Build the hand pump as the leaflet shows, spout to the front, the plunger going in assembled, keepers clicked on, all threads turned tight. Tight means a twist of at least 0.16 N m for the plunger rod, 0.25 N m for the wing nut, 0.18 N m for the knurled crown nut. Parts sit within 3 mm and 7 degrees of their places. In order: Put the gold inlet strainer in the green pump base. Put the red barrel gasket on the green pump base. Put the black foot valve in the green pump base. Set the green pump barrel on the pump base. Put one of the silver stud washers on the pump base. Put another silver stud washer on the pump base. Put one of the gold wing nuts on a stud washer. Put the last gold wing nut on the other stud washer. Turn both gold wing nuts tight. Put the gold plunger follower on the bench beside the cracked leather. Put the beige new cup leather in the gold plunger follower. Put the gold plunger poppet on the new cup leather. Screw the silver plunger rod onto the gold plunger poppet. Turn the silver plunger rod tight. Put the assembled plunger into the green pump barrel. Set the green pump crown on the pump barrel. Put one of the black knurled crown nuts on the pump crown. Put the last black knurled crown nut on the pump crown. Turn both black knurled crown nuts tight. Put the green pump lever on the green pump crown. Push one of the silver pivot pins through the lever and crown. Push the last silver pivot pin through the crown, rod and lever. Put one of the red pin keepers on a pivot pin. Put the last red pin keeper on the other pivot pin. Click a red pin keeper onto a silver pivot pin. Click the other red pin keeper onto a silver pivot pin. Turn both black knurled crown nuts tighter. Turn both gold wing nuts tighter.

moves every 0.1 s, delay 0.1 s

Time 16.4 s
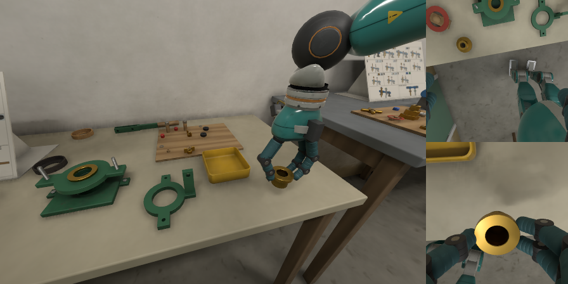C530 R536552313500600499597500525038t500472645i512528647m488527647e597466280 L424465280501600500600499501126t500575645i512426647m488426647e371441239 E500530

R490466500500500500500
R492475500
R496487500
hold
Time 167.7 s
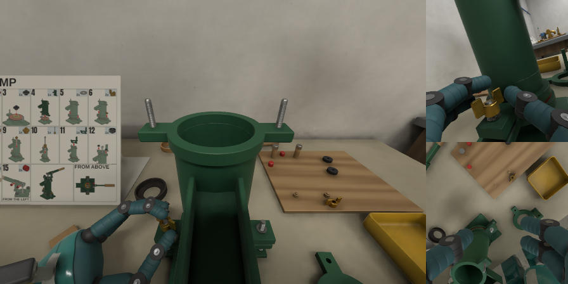C530 R549483309500600500577500437050t500466645i512533646m488533646e608440267 L482555283590483540544537418036t500524645i512478646m488464646e380510244 E500530

Lm500503500
Lm500506500
Li500499500m500507500
Lm500507500
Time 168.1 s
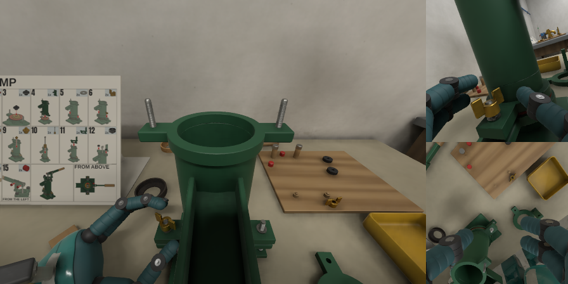C530 R549483309500600500577500437050t500466645i512533646m488533646e608440267 L482555283590483540544537418045t500530645i512472646m488464646e380509244 E500530

hold
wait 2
Rt500498501i500502501m500502501
Rt500492503i500511503m500512503
Rt500474504i500522503m500524503
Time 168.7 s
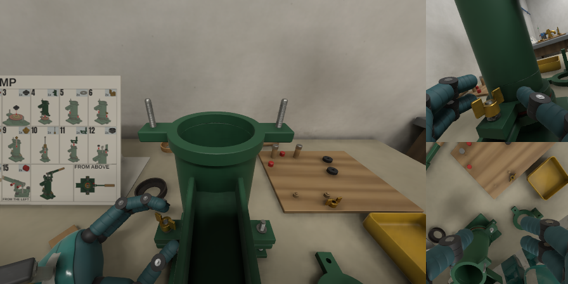C530 R549483309500600500577500437052t500465646i512534647m488534647e608440267 L482555283590483540544537418042t500530645i512471646m488471646e380509244 E500530

Rt500465500i500534500m500535500
Rt500471498i500532497m500527498
Ri500521497
Rt500492498i500510498m500509498
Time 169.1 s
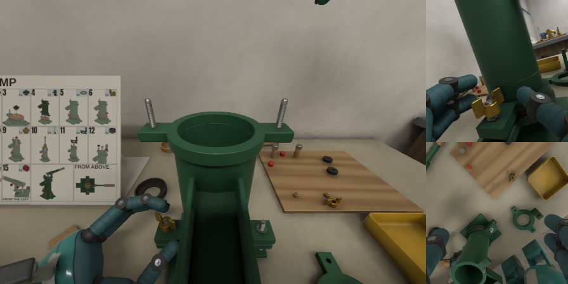C530 R549483309500600500577500437113t500434648i512564649m488565649e608440267 L482555283590483540544537418042t500530645i512471646m488471646e380509244 E500530

Rt500495499
Rt500495499m500504499
Rt500498499
R500502500500498500500t500509500i500491500m500492500 L499495500
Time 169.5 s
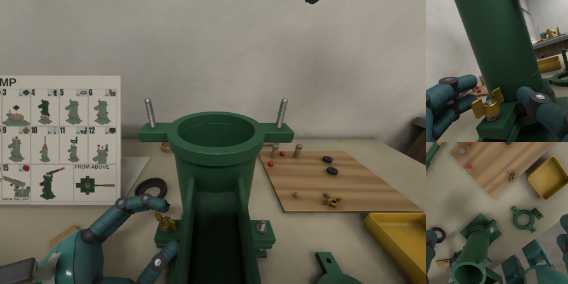C530 R549483309500600500577500437126t500424646i512574647m488574647e608440267 L482555283590483540544537418042t500530645i512471646m488471646e380510244 E500530

R502507500501493499500t500513500i500488500m500488500 L496485500
R503513500501487498500t500511500i500489500m500489500 L492475505499500502500e486475501
R504517500501481498500t500509499i500490499m500490499 L487467513497500507500e481459502
R505522501501476498500t500507500i500489500m500489500 L491463525494500513500e481448504
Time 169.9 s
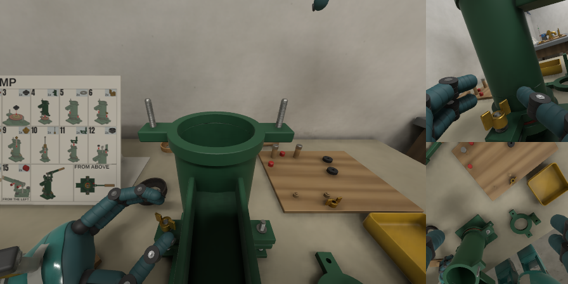C530 R550486309501600501584499445110t500436646i512563647m488563647e609441267 L480549284590484541544537418042t500530645i512471646m488471646e376504244 E500530

R506525500501473497500t500506500i500489500m500489500 L503461537491500520500e488445509
R506524500501476497500t500506500i500488500m500488500 L510467536491500521500e495455511
R504517500501482498500t500506500i500489498m500489498 L509477526493500516500e500470509
R503512500500487498500t500507500i500489494m500489494 L507485520495500512500e502482508
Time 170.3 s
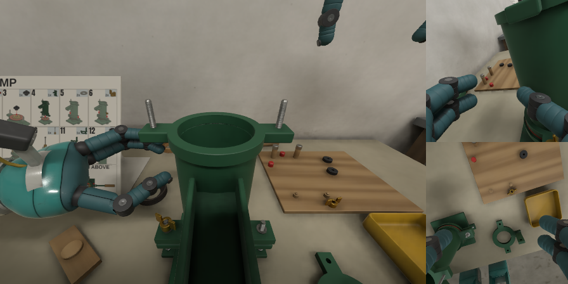C530 R552497309505600503598496483087t500444646i512549647m488549647e611447267 L480533299590516541533537413042t500530645i512471646m488471646e371480248 E500530

R502510500500489499500t500508500i500488488m500488488 L506485519496500510500e503486508
R502511500500489499500t500509499i500487486m500488486 L506487519495499510500e505485510
R503510500501489498500t500509495i500489489m500489489 L506485517495500510500e509473516
R503510500500489498500t500509491i500490494m500490494 L505485514495501510500e515457521
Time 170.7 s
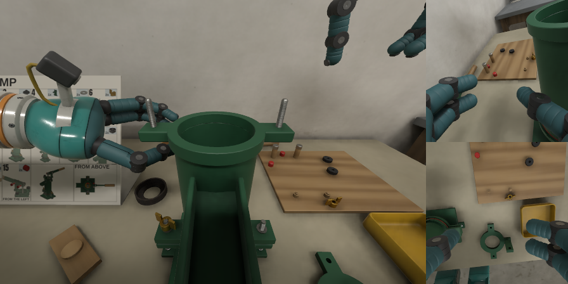C530 R553501309506600504600494499065t500452646i512535636m488535636e612449267 L482528306586531540528536411042t500530645i512471646m488471646e372475252 E500530

R503511500500489499500t500509488i500492498m500492498 L503486515495500511500e520447522
R502508500500489499500t500512488 L502483516495499511500
R503511500500489498500t500510492 L502485515494500512500
R503512500500488498500t500508495 L501483515494500513500
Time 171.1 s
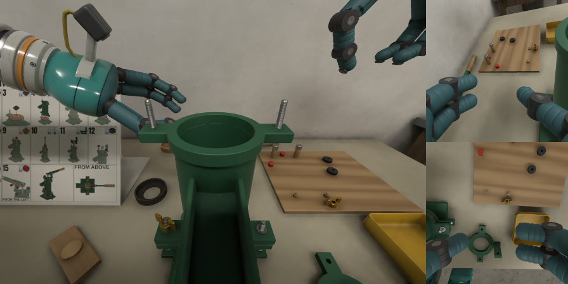C530 R555506309508600505598492518040t500467632i512524630m488524631e613451266 L484521313579550536521532408042t500530645i512471646m488471646e383449262 E500530

R503515500500484498500t500506498m500499500 L495477514493500517500
R504518500500481497500t500499502 L489472512491500521500
R505521500499478496500t500504500 L481467507490500524500
R506524500499474496500t500503500 L470464499488500527500
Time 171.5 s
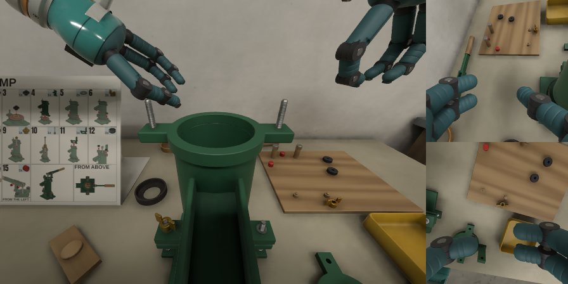C530 R556512309510599507591488539033t500473629i512523630m488523630e614454266 L481512318565570529514527405042t500530645i512471646m488471646e391433262 E500530

R506526500499472495500 L462463491488500528500
R507527500499471495500e502508500 L459464486488500527500
R507527500498471494500e502507500 L459467484489500526500
R507527500498471494500 L462470485490500524500
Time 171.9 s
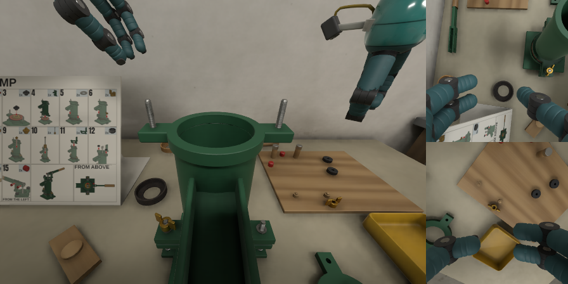C530 R559523309513599510566484573030t500476630i512523630m488523630e615458266 L465496315532594514506513401042t500530645i512471646m488471646e397417255 E500530

R506526500498471494500 L468474488491500520500e507490496
R506527500497472494500 L477483491493500515500
R506527500497472494500 L485491495496500509500
R506527500497471494500 L494496498498500504500
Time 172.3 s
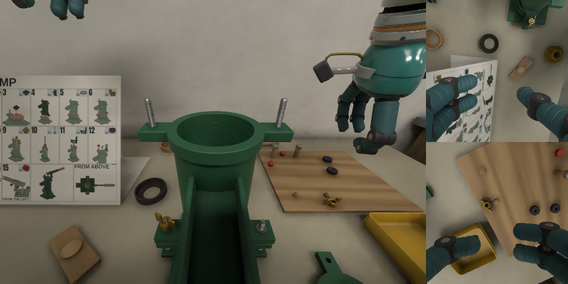C530 R562535309517598512527483595030t500476629i512523630m488523630e615462266 L451485309504600502504502400042t500530645i512471646m488471646e400411252 E500530

R506527499496471493500
R507527500496472493500
R507528501496472493500 L500500501
R506529501496472492500
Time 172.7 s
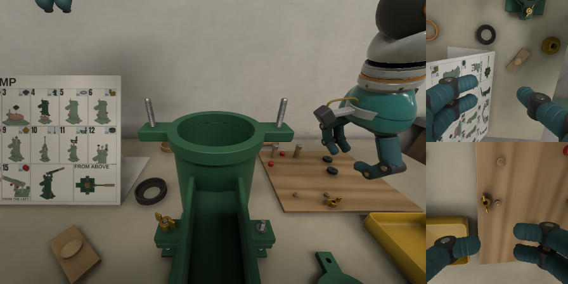C530 R565549309521597515477490597030t500476629i512523630m488523630e615469267 L449484308500600500504500400042t500530645i512471646m488471646e400411252 E500530

R506530500496474493500
R505530500496478494500
R503528500497485496500e494510504
R502522500499493498500
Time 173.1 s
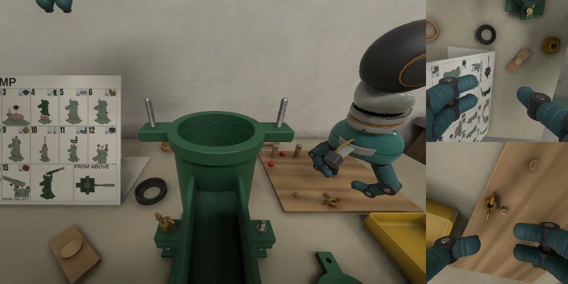C530 R567560309524595518446498584030t500476629i512523630m488523630e613473268 L449484308500600500504500400042t500530645i512471646m488471646e400411252 E500530

R501514500
hold
R500501500
hold
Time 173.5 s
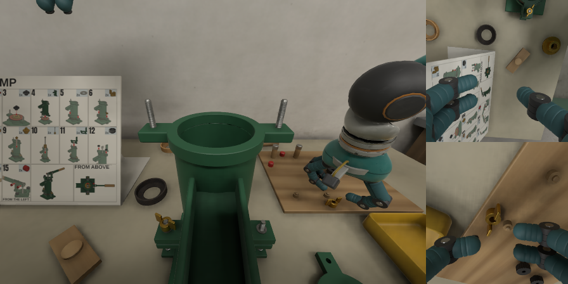C530 R568568309525595518441500580030t500476629i512523630m488523630e612476269 L449484308500600500504500400042t500530645i512471646m488471646e401411252 E500530

hold
R499508499500499500500
R499515498
R500517498500499500500
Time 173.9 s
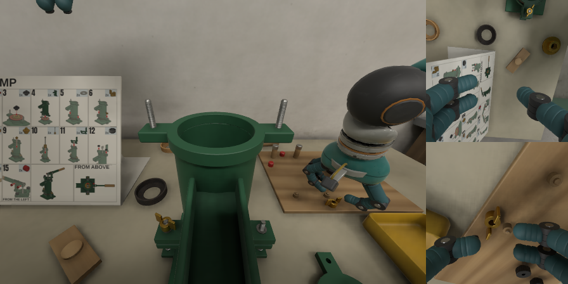C530 R568570308525595518440500580030t500476629i512523630m488523630e612477269 L449484308500600500504500400042t500530645i512471646m488471646e401411252 E500530

R500514499
R500509499
hold
hold
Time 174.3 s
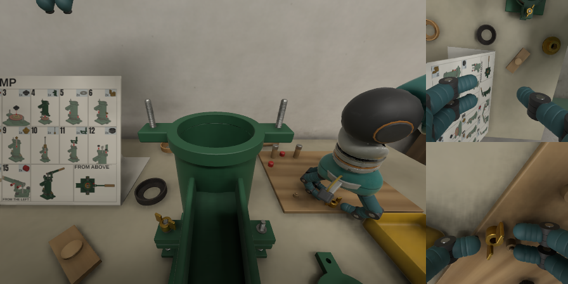C530 R568575308524595519440500580030t500476629i512523630m488523630e611480270 L449484308500600500504500400042t500530645i512471646m488471646e401411252 E500530

hold
Rt500504500i500495500m500495500
hold
Rt500504500i500495500m500498500
Rt500503500i500495500m500501500
Rt500503500i500495500
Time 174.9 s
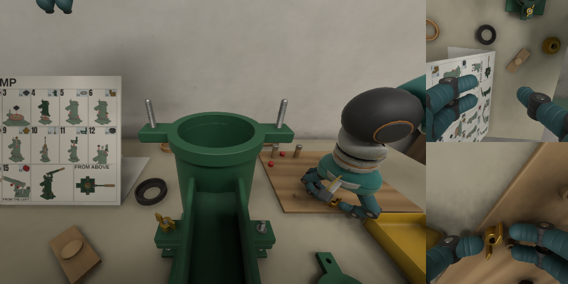C530 R567575308524595519439500580023t500479630i512519630m488521631e611480270 L449484308500600500504500400042t500530645i512471646m488471646e401411252 E500530

Rt500503500i500495500
Rt500503500i500495500
Rt500503500i500495500
Rt500503500i500495500
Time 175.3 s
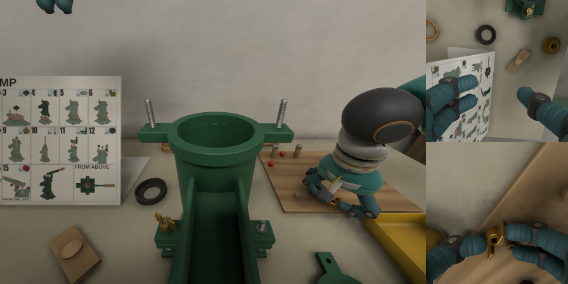C530 R568575308524595519439500580018t500482630i512514630m488522631e611480270 L449484308500600500504500400042t500530645i512471646m488471646e401411252 E500530

Rt500499500i500500499m500499500
Rt500502498i500498498m500497499
Rt500505496i500496497m500495498
Rt500507496i500494497m500494498
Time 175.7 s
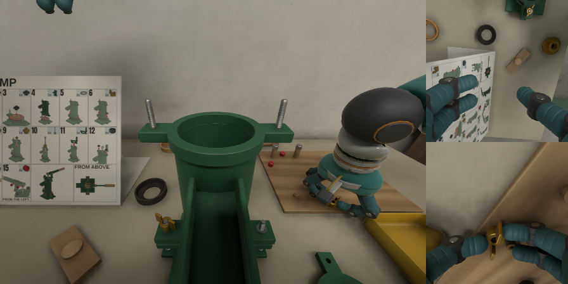C530 R568575308524595519439500580017t500483630i512512630m488522631e611480270 L449484308500600500504500400042t500530645i512471646m488471646e401411252 E500530

Rm500494498
Ri500492497m500496499
Rt500506497m500497499
Ri500491496
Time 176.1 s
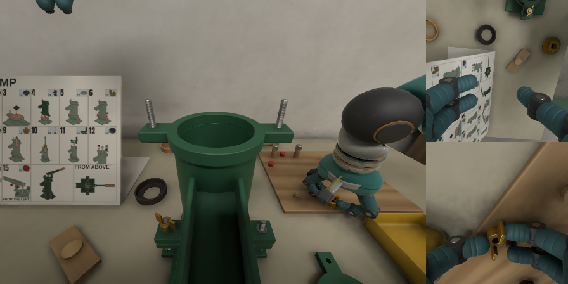C530 R568575308524595519439500580012t500485629i512513631m488516629e611480270 L449484308500600500504500400042t500530645i512471646m488471646e401411252 E500530

Rm500498500
hold
R500495500
R500484500500501500500t500507497i500490496m500499500
R498477499502508503500
